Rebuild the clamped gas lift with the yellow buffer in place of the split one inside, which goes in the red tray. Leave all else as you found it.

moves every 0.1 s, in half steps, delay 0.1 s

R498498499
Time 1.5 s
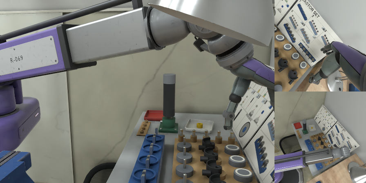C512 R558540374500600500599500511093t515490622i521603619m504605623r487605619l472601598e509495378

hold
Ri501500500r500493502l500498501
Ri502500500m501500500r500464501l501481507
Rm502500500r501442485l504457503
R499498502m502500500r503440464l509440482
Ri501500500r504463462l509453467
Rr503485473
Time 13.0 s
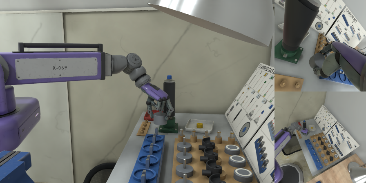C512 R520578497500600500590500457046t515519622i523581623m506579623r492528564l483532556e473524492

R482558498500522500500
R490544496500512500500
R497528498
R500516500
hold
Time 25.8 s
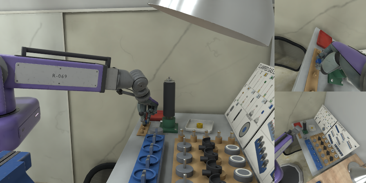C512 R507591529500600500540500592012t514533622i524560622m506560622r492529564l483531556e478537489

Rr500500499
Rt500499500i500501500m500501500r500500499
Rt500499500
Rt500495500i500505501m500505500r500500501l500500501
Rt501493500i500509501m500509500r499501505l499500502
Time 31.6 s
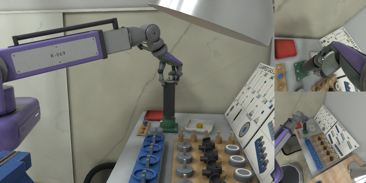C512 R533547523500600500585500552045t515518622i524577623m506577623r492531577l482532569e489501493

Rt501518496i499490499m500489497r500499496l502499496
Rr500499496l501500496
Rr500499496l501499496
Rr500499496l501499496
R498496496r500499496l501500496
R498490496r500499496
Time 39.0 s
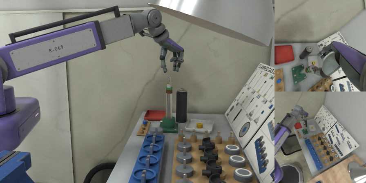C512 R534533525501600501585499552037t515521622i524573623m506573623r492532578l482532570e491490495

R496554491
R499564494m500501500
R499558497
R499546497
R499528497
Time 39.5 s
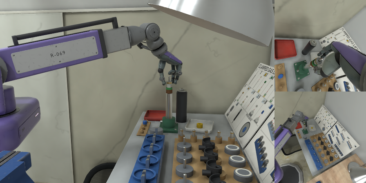C512 R533547523500600500585500552037t515522622i524574623m506574623r492532578l482532570e489501493

R499516497
hold
hold
hold
Rt500503500i500495500m500496500
Rt500505500i500494500m500495500
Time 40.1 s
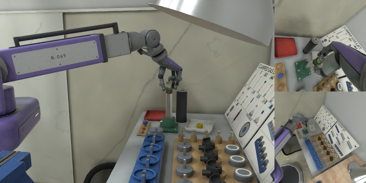C512 R533551523500600500585500552037t515522622i524574623m506574623r492532578l482532570e489505493

Ri500494500m500495500
Rt500504500i500494500m500495500
Rt500504500i500494500m500495500
Rt500504500i500493499m500495500
Rt500504500i500498500m500495500
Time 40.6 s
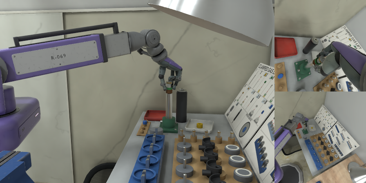C512 R533551523500600500585500552023t515528622i524565623m506566623r492532578l482532570e489505493

Rt499500500i500498500m500499500
Rt500505499i499496500m500498499
Rt501509497i499493499m500496498r500499496l501499497
Ri499494499
Rt501509497i499493498m500495498r500499496l502499496
Ri499494499r500499496l502500496
Rr500499496l502500496
Rr500499496l501499496
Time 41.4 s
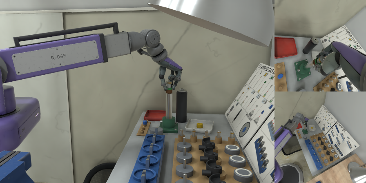C512 R533551523500600500585500552019t515529622i524564623m506564623r492530573l483531564e489505493

R497494498i499493499r500499496l500499496
R497486498
R498472496t501509498r500499496
R498454496t501511497i498493498m500494498r500499496l501501498
R497442498t501509498i498493499r500499496
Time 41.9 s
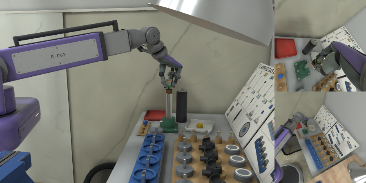C512 R533548523500600500585500552019t515530622i524563623m506564623r492529568l483530559e489503493

R498436499m500495499
R497444501r500500497
R495460504
R484478514500496500500i499495499
R473494528500494500500
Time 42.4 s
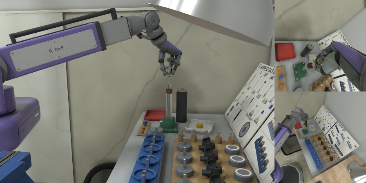C512 R532535523500600500585500552019t515529622i524563623m507563623r492528565l484531557e489492493

R457514541500492500500
R447536549500490500500
R444558547500490500500
R444574540502490501500t502511496r499501498
R449588532502492501500t502513496i499494499m499495498
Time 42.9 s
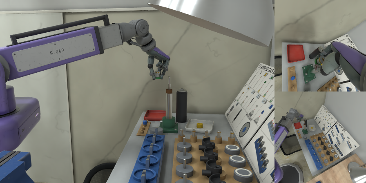C512 R520544535500600499581500559019t515529622i524563623m507563623r492528565l484531557e481497501

R456596522500492500500t502514496
R463602514500492500500i499493499l500501500
R470604507502494501500r500500498
R478602500502494501500
R486596496500494500500
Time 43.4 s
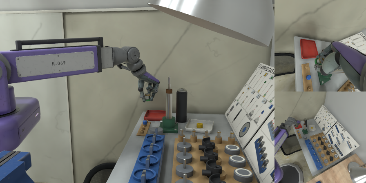C512 R510571540500600500577500564019t515529622i524563623m506563623r492529564l483532557e472518503

R493582496
R498562496
R500540496
R499522497
R499508497t501511496i499494499l501499500
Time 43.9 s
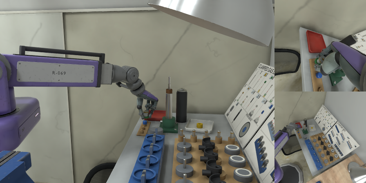C512 R509588539500600500575500566019t515529622i524563623m506563623r492529564l483532557e471534503

Rt501510497i499495499m500497498l501499501
R499498497
hold
hold
hold
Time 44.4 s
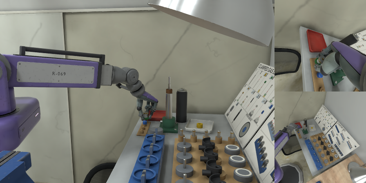C512 R509589539500600500575500566019t515529622i524563623m506563622r492529564l483531557e471535503

R500502500
R502508501
R502510501
R500508500
R498506499
hold
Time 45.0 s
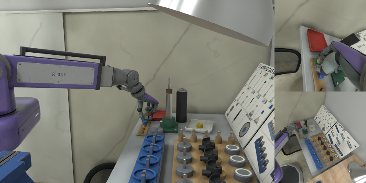C512 R510591540500600500575500566019t515529622i524563623m506563622r492529564l483531557e472537503

R499498497
hold
hold
Rt500508498i500497500m500498500l500500501
Rt500503499i500499500m500499500r500500499
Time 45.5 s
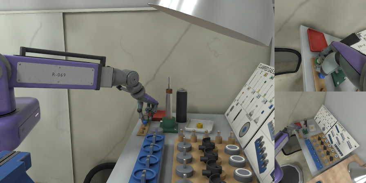C512 R509591540500600500575500566019t515529622i524563623m506563622r492529564l483531557e471537503

Rt500499500i500501500m500500499r500500501l501500500
Rm500500499r499500500l501500500
Rt500499500m500501500r500500499
Rt500499500i500501500m500501500r500500499
Rt500497500i500504500m500503500
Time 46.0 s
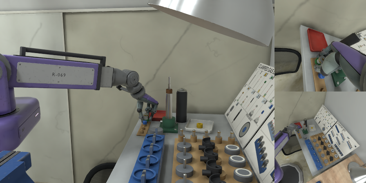C512 R509591540500600500575500566022t515527622i524564623m506564622r492529565l483531557e471537503

Rt500494500i500509500m500507500r500500503l500500503
Ri500509500m500508501r500499505l499500508
Rt500497500r499502509l500500506
Ri500502500r499502507l499502507
Rr499501504l500501506
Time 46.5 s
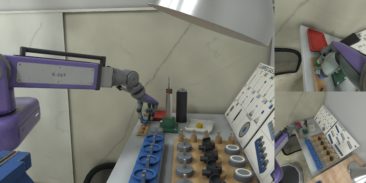C512 R509591540500600500575500566037t515521622i524574623m506572623r492528570l482530562e471537503

Rr500502504l500501506
Rr500501503
Rr500501502
Rl500501502
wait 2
R499488497
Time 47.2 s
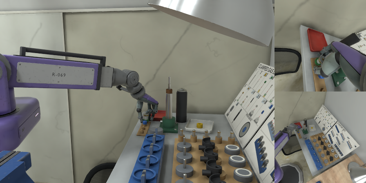C512 R509591540500600500575500566038t515521622i524574623m506573623r492531578l482532570e471537503

R499474497
R498450499
R500428500
R504408500
R512396500500502500500
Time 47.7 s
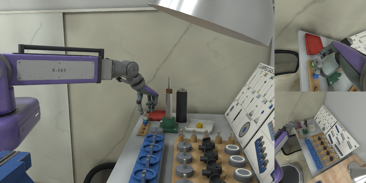C512 R509580540500600500575500566038t515521622i524574623m506573623r492531578l482532570e471530503

R523392498500506500500
R532394494500508500500
R537396486502508501500
R543398477502508501500
R548406469500510500500
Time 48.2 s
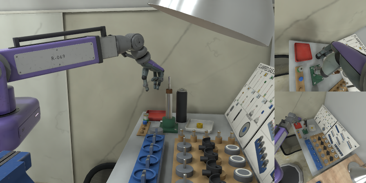C512 R517552538500600500579500561038t515521622i524574623m506573623r492531578l482532570e476508503

R552416459500512500500
R553432446500512500500
R552450441498510499500
R542476449498508499500
R526500462500506500500
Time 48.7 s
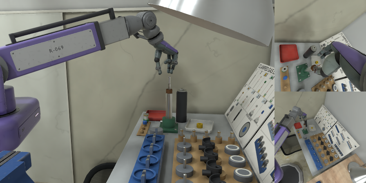C512 R530535526500600500584500554038t515521622i524574623m506573623r492531578l482532570e487491497

R514520478
R504538490
R500558496
R499568497
R499562497
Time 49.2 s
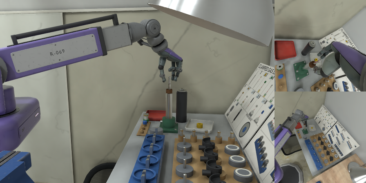C512 R533544523499600500585501552038t515521622i524574623m506573623r492531578l482532570e490497493

R498546496
R498528496
R498514499
hold
hold
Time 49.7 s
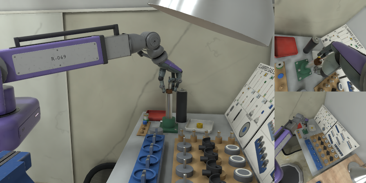C512 R533554523500600500585500552038t515521622i524574623m506573623r492531578l482532570e489506493

R499498497
hold
Rt500503500i500494500m501498500
Rt500506500i500491500m501494500
Ri500491500m500494500
Rt500505500i500491499m500494500
Rt500505500i500493499m500494500
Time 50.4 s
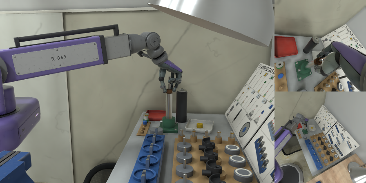C512 R533554523500600500585500552025t515526622i524565623m506567623r492531578l482532570e490507493

Rt500505500i500499500m500494500
Rt500500499m500494500
Rt501505498i499496499m500498498
Rt501510497i499493498m500496497r500499496l501499497
hold
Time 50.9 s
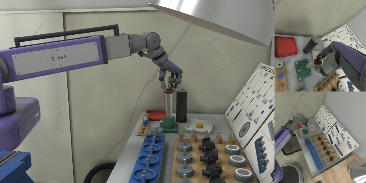C512 R533554523500600500585500552020t515528622i524563623m507563623r492531578l482532570e490507493

Ri499494499r500499496l502499496
Rr500499496l502500496
Rr500499496l502500496
Rr500499496l501499496
Rr500499496l500499496
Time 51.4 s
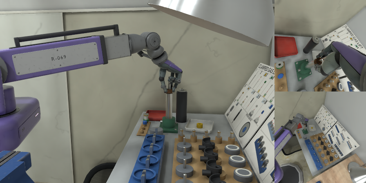C512 R533554523500600500585500552019t515529622i524562623m507563623r492530572l484531563e490507493

hold
R498490496r500499496l500500498
R498478496r500499496l501501498
R499458497
R499440497t501509497i498493498m499495498r500500497
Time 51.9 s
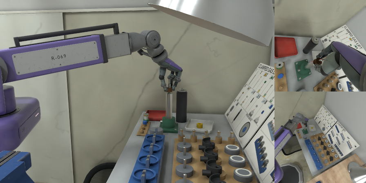C512 R533551523500600500585500552019t515529622i524562623m507564623r492528567l484531558e489505493

R497428498t500508498i499494499m499496499r500500497l500500499
R498426499
R497440501t500509498m500496499r500501498
R497460505t501511497i498493499r500501498
R493480522t501510497i499495499
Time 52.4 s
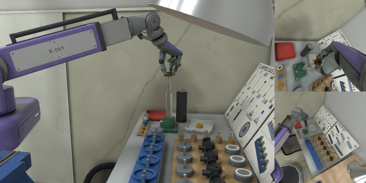C512 R533535523500600500585500552019t514528622i524561623m506563623r492528565l483531557e490492493

R489500543
R483526560
R478548569
R476568568
R478580562
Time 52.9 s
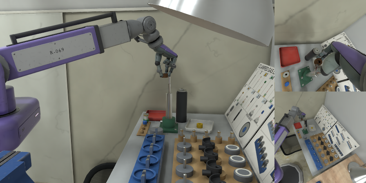C512 R529541537500600500585501552019t514528622i524561623m506563623r492529564l483531557e488494504

R480588554t502512496i498494498m500495498
R482590550t502513496
R484592547i498493498r499500498
R487594544
R489596540
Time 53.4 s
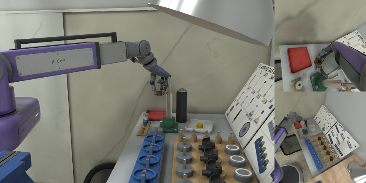C512 R525565551499600500585501552019t515529622i524562623m506563623r492529564l483531557e484513516

R490594539
R490590534
R493578526
R496558517
R498538506
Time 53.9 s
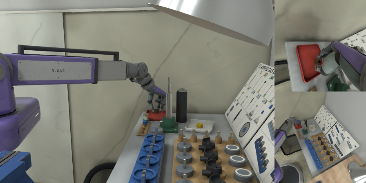C512 R523588560500600500585501552019t515529622i524562623m506563623r492529564l483531556e483534525

R500522500t501510497
R499510497t501508498i499494499m500497499
R499502497
hold
Rl501500501
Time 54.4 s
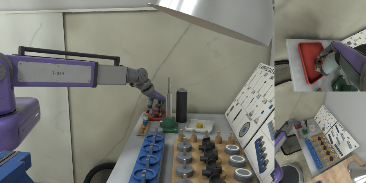C512 R523593561500600500585500552019t515529622i524562623m506563623r492529564l483531556e483539526

hold
Rt501507498i500496499m500497499r500500499l500500501
Rt500502500i500499500m500499500r500500499
Rt500499500i499500500m500501500r499500500l501500500
Ri499500500r499500500l501500500
Rt500499500i500501500m500501500r500500499
Rt500499500i500501500m500501500r500500499
Rt500497500i500504500m500504500
Rt500494500i500511500m500507500r500500503l500500504
Rt500494500m500508500r500499505l500500509
Rt501497500i500505500r500501508l500500506
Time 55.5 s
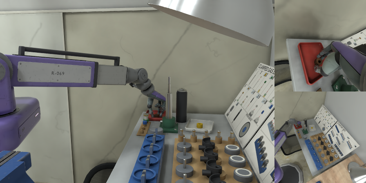C512 R523593561500600500585500552029t514524622i524568623m506568623r492528565l483531557e483539526

R498498499l500501508
Rr500501504l500501506
Rr500501503l500501506
Rr499501503l500501502
Rl500501502
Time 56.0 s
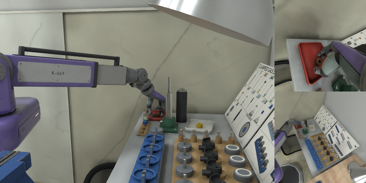C512 R523593561500600500585500552038t515521622i524573623m506574623r492530575l482531568e483539526

Rr499501502l500501502
Rr500501501
R501496498i500501500
R499486497
R499472497
R499446497
R501422498500498500500
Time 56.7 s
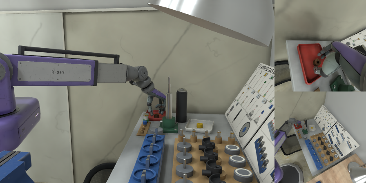C512 R523589561500600500585500552038t515521622i524574623m506574623r491531578l481532570e483537526

R507402493500494500500
R514392485500490500500
R524390473500486500500
R534398465500480500500
R548408450500476500500
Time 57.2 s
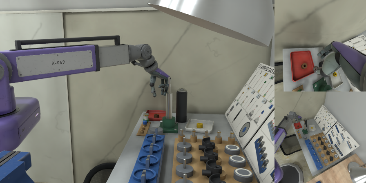C512 R527564557500600500581500559038t515521622i524574623m506574623r491531578l481532570e486517522

R559422440500474500500
R568442430500472500500
R576464425500470500500
R580492423500470500500
R580516425500472500500
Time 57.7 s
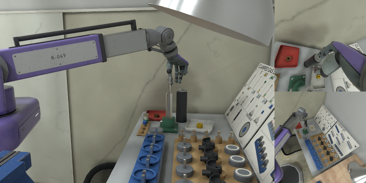C512 R544549541500600500563500578038t515521622i524574623m506574623r491531578l481532570e505502506

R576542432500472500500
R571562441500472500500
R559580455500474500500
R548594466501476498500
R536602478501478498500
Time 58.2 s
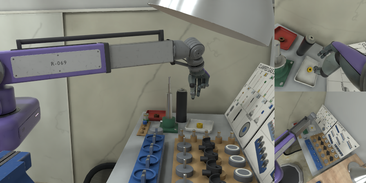C512 R562564526500600500542501591038t515521622i524574623m506574623r491531578l481532570e529512491

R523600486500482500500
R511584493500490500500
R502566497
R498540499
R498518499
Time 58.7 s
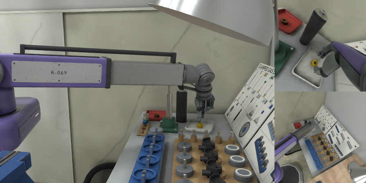C512 R567587524500600500532500595038t515521622i524574623m506574623r491531578l481532570e538533488

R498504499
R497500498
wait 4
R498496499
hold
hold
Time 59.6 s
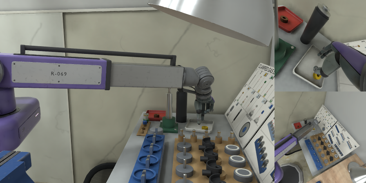C512 R567588524500600500532500595038t515521622i524574623m506574623r491531578l481532570e538535488

hold
R498492496500496500500t500504500i500495500m500496500
R498486496500492500500t500505499m500497499r500500499
R501484491500484500500t500502500i500497500m500498500r499500500
R504486486500476500500t500501500i500498500m500499500r500500499
R506490480500470500500i500500499r501500500
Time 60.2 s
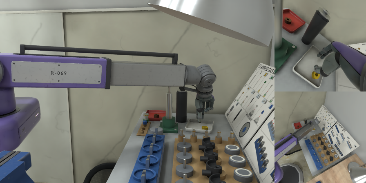C512 R567586523500600500524500597031t515525622i524570623m506571623r491531578l481532570e539534488

R507492478500468500500r501500500
R506494475502466501500i500501500
R507496474502466501500r499500500
R507500474500468500500
R508502477500468500500
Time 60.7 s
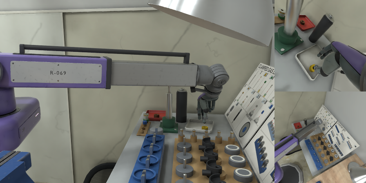C512 R569585518500600500494500600031t515525622i524570623m506570623r491531578l482532570e549533483

R505506482500470500500
R501508487500474500500
R500510493500482500500
R500508496
hold
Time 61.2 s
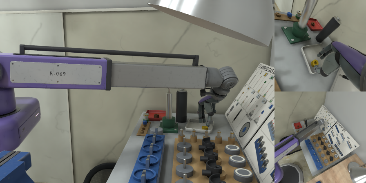C512 R570588514500600500472500596031t515525622i524570623m506570623r491531578l481532570e557535482

hold
hold
R498504496
R498510496
R498514496
R497514498
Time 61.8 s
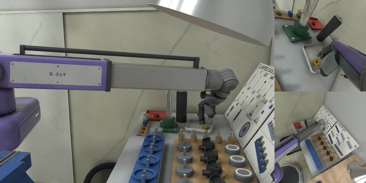C512 R570590514500600500473500596031t515525622i524570623m506570623r491531578l481532570e557537482

R497512498
R498510499
hold
hold
hold
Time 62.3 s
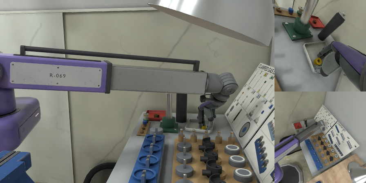C512 R570593514500600500473500596030t515525622i524570623m506570623r491531578l481532570e557540482

Rt500503500i500496500m500496500
Rt500505500i500494500m500495500
Ri500494500m500495500
Rt500505500i500494499m500495500
Rt499500500i500499500m500495500
Rt500502500i500498500m500499500
